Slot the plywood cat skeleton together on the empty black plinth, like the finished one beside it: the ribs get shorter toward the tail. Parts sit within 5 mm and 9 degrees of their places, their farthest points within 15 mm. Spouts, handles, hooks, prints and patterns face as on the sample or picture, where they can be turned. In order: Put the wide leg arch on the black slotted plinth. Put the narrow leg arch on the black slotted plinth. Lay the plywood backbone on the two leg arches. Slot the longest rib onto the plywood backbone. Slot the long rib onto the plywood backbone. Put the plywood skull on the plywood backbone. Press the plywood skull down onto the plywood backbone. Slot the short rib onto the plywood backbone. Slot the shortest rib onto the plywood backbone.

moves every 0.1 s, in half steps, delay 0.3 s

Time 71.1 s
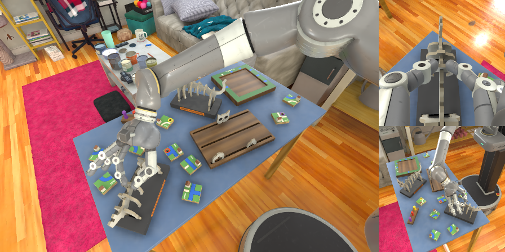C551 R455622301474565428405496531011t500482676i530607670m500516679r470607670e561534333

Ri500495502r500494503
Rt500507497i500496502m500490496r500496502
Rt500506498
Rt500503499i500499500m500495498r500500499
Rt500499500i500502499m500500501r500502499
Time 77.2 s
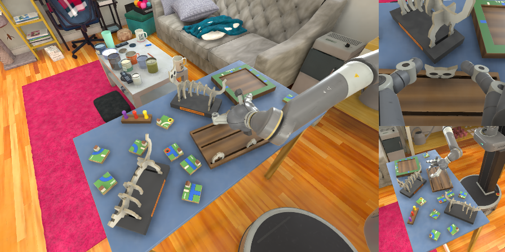C551 R533639379467557575591499541065t500455676i530622659m500543678r470624657e643566359

R500508500
R500502500
Rt500501500i500502498m500499500
Rt500505500m500495500
hold
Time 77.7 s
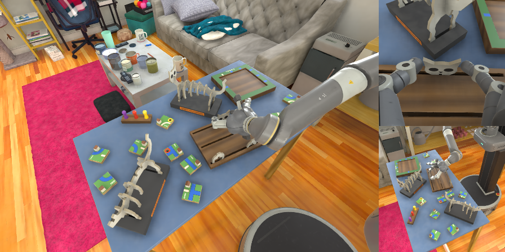C551 R533643379467557575591498541065t500455676i530622659m500543678r470624657e642568359

Rt500505500i500503497m500495500
Rt500505500m500494500
Rt500505500m500494500
Rt500501500m500499500
Rt500508498i500502498m500488497r500497503
Rt500515496i500498501m500477493r500493506
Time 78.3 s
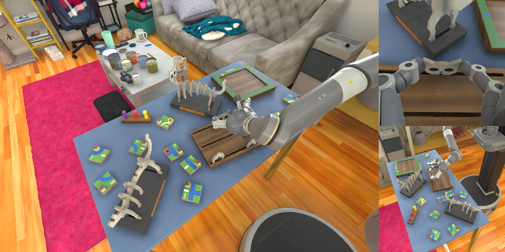C551 R533643379467557575591499541054t500460676i530621660m500538679r470624657e642568359

Rt500520494i500495504m500469490r500493506
Ri500493505r500492506
R503488500t500520495i500495504m500469491r500492506
R505470496502496501500i500497502r500492506e514486498
R509464487502486501500i500499500r500492505e532466496
R512470472500474500500r500492505e545450492
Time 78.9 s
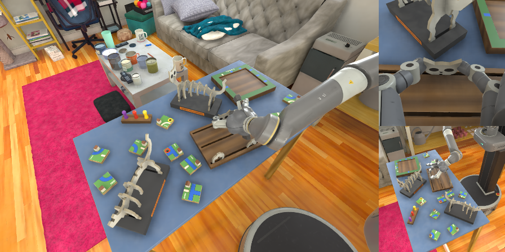C551 R533643379467557575591499541050t500462675i530611668m500536678r470616664e643567359

R511476456500468500500i500501499m500469490r500492505e549444490
R505478447500464500500r500492505e544446487
R496478443500462500500r500492504e541446487
R488480440498462499500e532448489
R482480439498462499500e520450489
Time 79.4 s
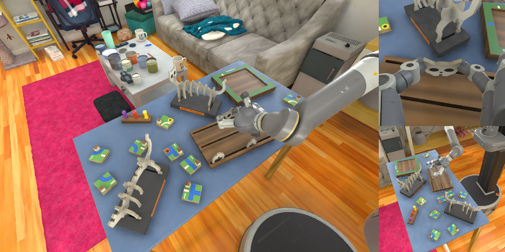C551 R535635371453556568581498558050t500462675i530603673m500536678r470604672e654555357

R476476437499462502500r500496501
R472476436499462502500
R469476437500462500500
R464476433500462500500
R461476434499462502500
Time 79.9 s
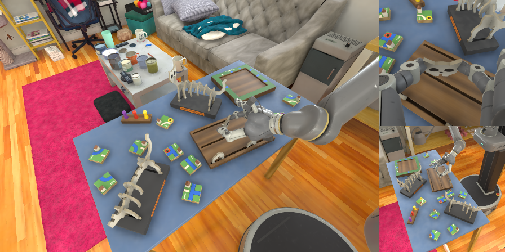C551 R531629356434557549558498581050t500462675i530603673m500536678r470597675e658544355

R457476433499460502500
R454476433498460499500
R450474435498462499500
R446474435499462502500
R446476435499462502500
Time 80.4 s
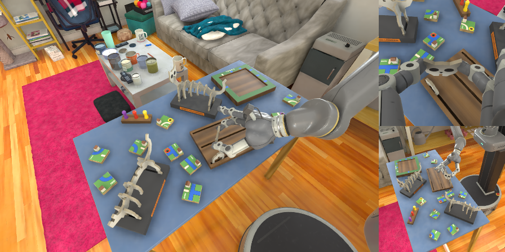C551 R520622335420557519522498597050t500462675i530603673m500536678r470594676e651529354

R444476436500462500500
R442474437500462500500
R439474437500462500500
R438476439500462500500
R437476441499464502500
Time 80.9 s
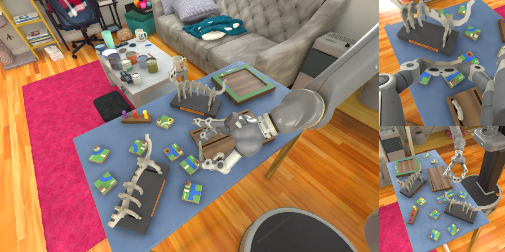C551 R507616318418557493490498599050t500462675i530603673m500536678r470594676e639522354

R437478443499464502500
R435478447500462500500
R434478448500462500500
R432480450498464499500
R433480453498464499500
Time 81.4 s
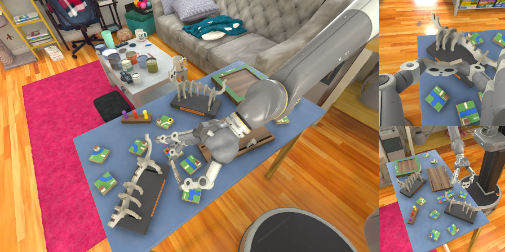C551 R490610300426557464455498590050t500462675i530603673m500536678r470594676e619516353

R433482456500464500500
R433484460500464500500
R432486464499464502500
R432488472499464502500
R435492478500464500500
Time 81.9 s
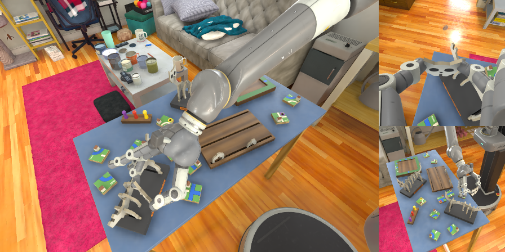C551 R471604286444557440426499568050t500462675i530603673m500536678r470594676e594517348

R440496485500466500500
R449504493500470500500
R464514499500480500500
R484526501500492500500
R497522500
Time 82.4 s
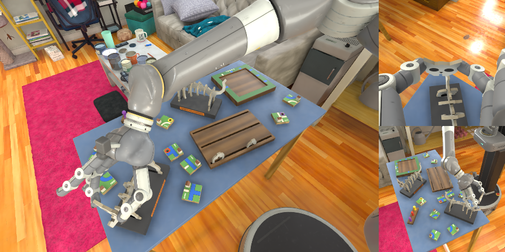C551 R452602278471557423406499535050t500462675i530603673m500536678r470594676e563531335

R499508502
hold
R500500500
hold
R503500500502498501500
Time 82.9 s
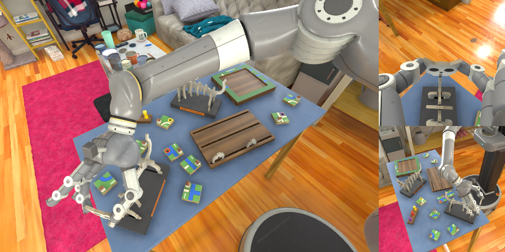C551 R449606278476557421404499529050t500462675i530603673m500536678r470594676e559536333

R503502500
R503506500
R503508500
R500508500
R500508500
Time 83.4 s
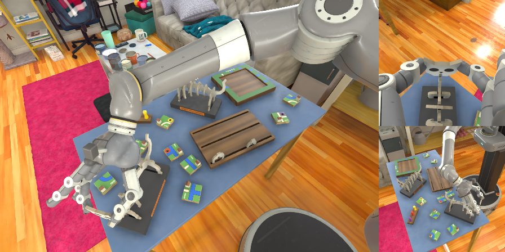C551 R449607278476557422404498528050t500462675i530603673m500536678r470594676e559536333

R500510500
R500508500
R500506500
hold
hold
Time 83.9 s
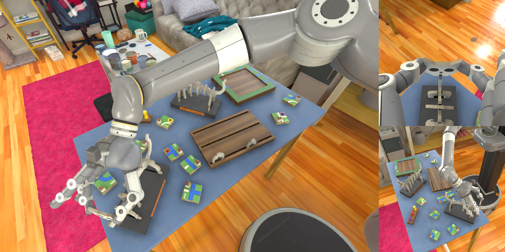C551 R449609278476557421404499528050t500462675i530603673m500536678r470594676e559537333

Rt500514497i500503498m500478494
Rt500504499i500501499m500493499
Rt500499500i500501500m500501500
Rt500498500m500502500
Rt500497500m500503500
Rt500497500
Rt500497500i500503499m500502500r500504498
Ri500508495r500511495
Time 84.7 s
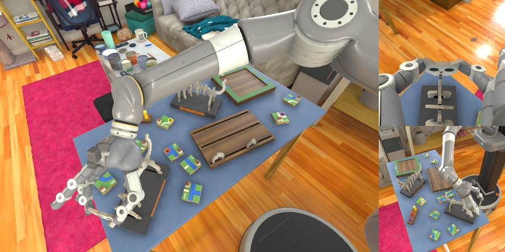C551 R449610278476557421404498528055t500460675i530602674m500539678r470594676e559538333

R500494500t500496500i500512492m500503500r500520489
R502478501i500512491m500503500r500517490
R503460500t500495500i500507494m500505500r500515490
R501444498t500488500i500511491m500512500r500511492
R500434500497498500500t500480500i500511491m500519500r500509493
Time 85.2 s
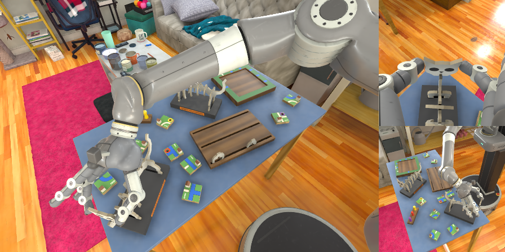C551 R449610278476557421404499528060t500457675i530609670m500541678r470604671e559537333

R501426506490500498500t500479500m500520500r500507495
R502432511480502493500i500505496
R504458515474506489500i500502498
R504486515469510485500t500496500
R505502513470516486500
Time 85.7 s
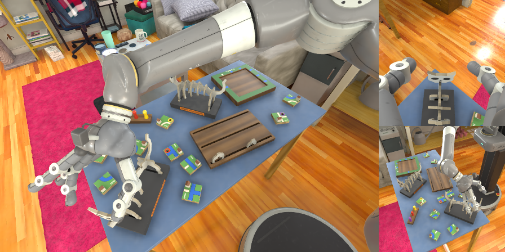C551 R449594278477555420404500528095t500440676i530622659m500559678r470622659e561530332

R506508512474522484500i500501499m500501500
R509508511480526483500
R508510510483528486500
R506510509486530485500
R506510509489532485500
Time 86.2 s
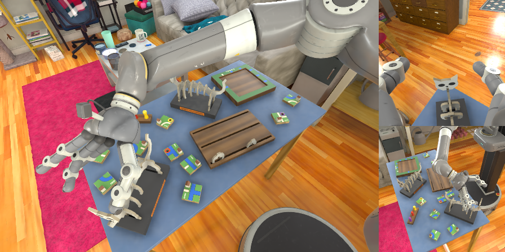C551 R450588281471536411410520538110t500432676i530624657m500565678r470625657e565535338

R507510507490532486500
R507508507493532485500
R507508507495534487500
R507510505496534488500
R505512506499534487500
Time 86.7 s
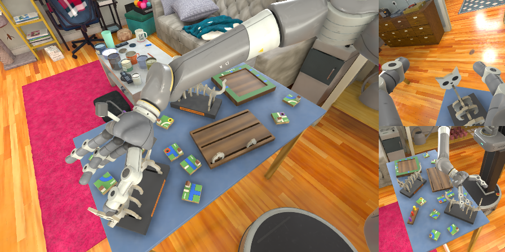C551 R452592284449531420430540560111t500432676i530625657m500566678r470625657e579531346

R505512506499534487500
R505510503498534489500
R505510503499534487500
R505512506501534488500
R504512505501534488500
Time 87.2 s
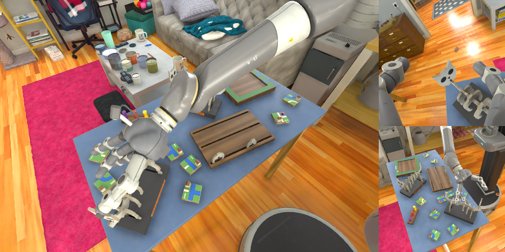C551 R453595286430537439459549577111t500432676i530625657m500566678r470625657e589527350

R504514505501536488500
R503514502501536488500
R503516502500536490500e494526505
R502520504501534491500e484526501
R500530503501532491500e477530498
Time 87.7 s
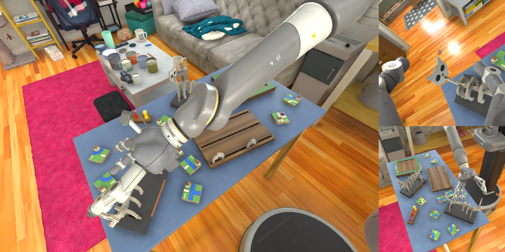C551 R454598288418546465493552585111t500432676i530625657m500566678r470625657e592529352

R500540503501528491500e472536498
R499544502501518496500e477544501
R500540500501508498500e486540502
R500524500e494522501
R500508500e497508500
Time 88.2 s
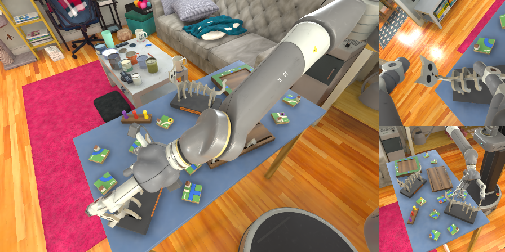C551 R454607290416553489522552583111t500432676i530625657m500566678r470625657e587538352

hold
hold
hold
R502504501
R502508501497500500500
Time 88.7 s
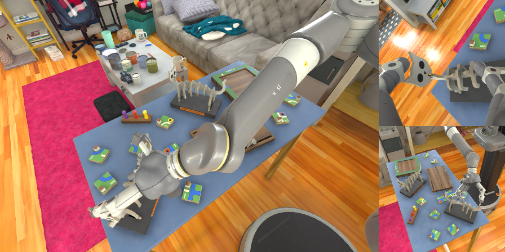C551 R454611290416553491524551583111t500432676i530625657m500566678r470625657e586541352

R502510501
R500510500497500500500
R500512500
R500516500t500502500m500499500
R500520497498500499500m500501500
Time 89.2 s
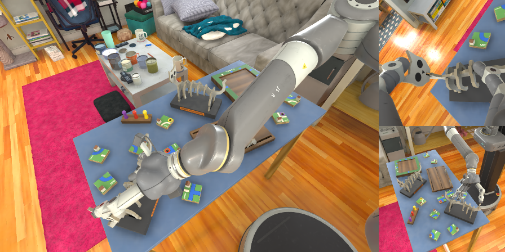C551 R454612290416553490524552582110t500432676i530625657m500565678r470625657e587543353

R499522494500500497500m500503500
R497524493501498496500t500504500m500503500
R499526494505500496500
R499526494508500496500t500507500m500502500
R499526494507500493500t500508501m500504501
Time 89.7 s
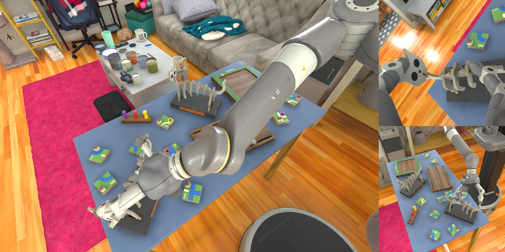C551 R454614290416553492524550583105t500431675i530625657m500559678r470625657e586543352

R498528496507500493500t500508501m500505501
R498528496509500494500t500508501m500506501
R499530494510500492500t500508501m500508501
R499530494510500492500t500508500m500510500
R500528497507500493500m500511500
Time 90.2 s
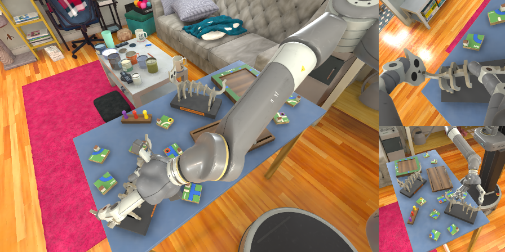C551 R454615290417555497525541588099t500434675i530625657m500556678r470625657e582540350

Rm500512500
Rt500506501m500512500
hold
Rm500513499
R500524503495502497500
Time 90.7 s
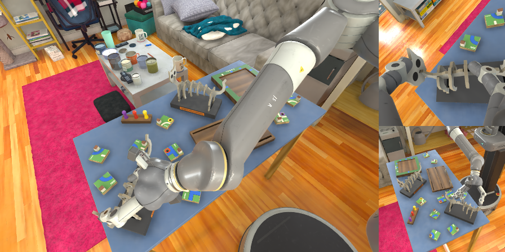C551 R454616289418557502525533591097t500437675i530625657m500557678r470625657e579537348

R503516507488502499500m500513499
R503512507484500498500t500504501m500514499
R501508506484500498500m500515499
R500504503t500498500m500516499
R502498501496502499500t500496500e504500501
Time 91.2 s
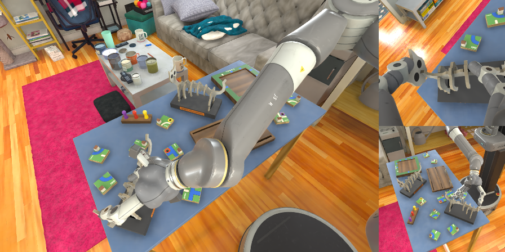C551 R454616290417556499525537590094t500440676i530625657m500557678r470625657e580538349

R502484501498502499500t500506499m500494500e506486499
R504464501500500497500t500511500e510466497
R516456499501490498500m500489500e524452500
R536464498502478497500t500508500m500489500
R549476503505468496500t500510500m500488500
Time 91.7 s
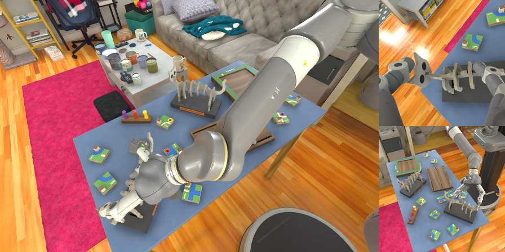C551 R455611290418557498525539588091t500445676i530625657m500558678r470625657e583534349

R558490504505464496500t500510500m500488500
R560500508505462496500t500511500m500488500
R562504512507462497500t500512500m500488500
R562506517508462496500t500513500m500488500
R559510520508462496500t500513500m500487500
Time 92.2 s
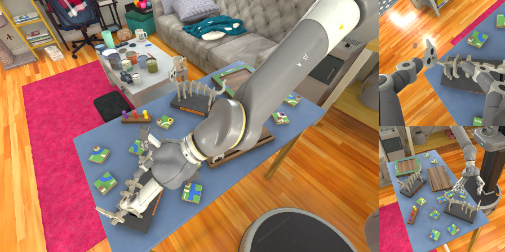C551 R466606290422560480503535594064t500457676i530625657m500544678r470625657e594520349

R558512521508462499500t500506500m500488500
R559516524508462499500t500506500m500494500
R558516526507462497500t500502499m500498499
R556516525507462497500t500509498i500498502m500491497r500498502
R555518529508462499500t500502499i500500499m500499499r500500499
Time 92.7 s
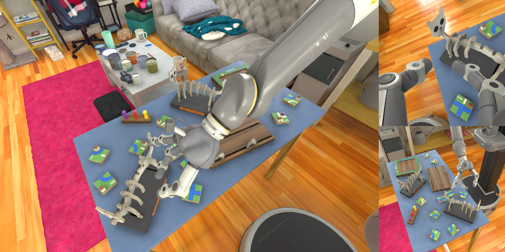C551 R485608295436564458467527591031t500472676i530625657m500526678r470625657e603501342

R554520531509462501500t500507498i500497503m500490497r500498501
R551520531509462501500t500498501i500501499m500502502r500501499
R550520530507462500500t500498501r500505496
R547520533507462500500m500504502r500505496
R545520534508462503500i500503498r500503497
